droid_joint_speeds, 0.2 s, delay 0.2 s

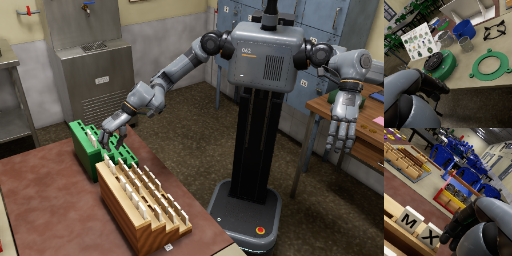R joints 10 48 -8 108 11 -78 58, 597 -443 212, 17 -10 -98, 79 -59 20, 17, tips 16 29 123, 25 63 125, 6 63 125, -13 41 66. L joints 27 82 -7 133 69 -84 51, 519 277 380, 0 0 -100, -100 0 0, 96, tips 17 13 122, 29 -106 123, 6 -107 125, -18 -107 121. Torso joints 712. Camera 1431 130 954, -79 -26 -56, -32 95 1

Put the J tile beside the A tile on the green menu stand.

[0.48, -0.39, -0.52, -0.33, -0.42, -0.17, 0.28, 0.82, 0.000, 0.000, 0.000, 0.000, 0.000, 0.000, 0.000, 0.000, 0.000, 0.000, 0.000, 0.000, 0.00, 0.00, 0.00, 0.00, 0.00, 0.00, 0.00, 0.00, 0.000, 0.000, 0.000, 0.000, 0.000, 0.000, 0.000, 0.000, 0.000, 0.000, 0.000, 0.000, 0.000]
